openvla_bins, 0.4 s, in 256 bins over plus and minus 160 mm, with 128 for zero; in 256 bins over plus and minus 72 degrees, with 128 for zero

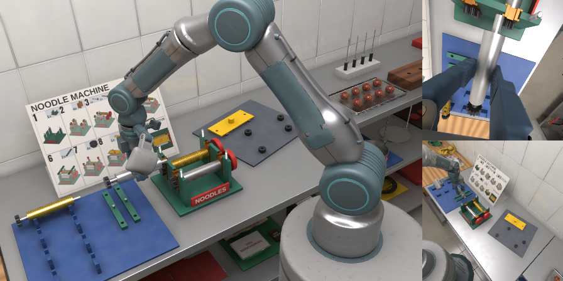R -193 95 1245, 4 82 57, 51 47 -72, 31. Base. Camera 928, -5 -82 -57

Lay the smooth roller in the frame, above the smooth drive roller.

199 97 145 128 128 128 0 128 128 128
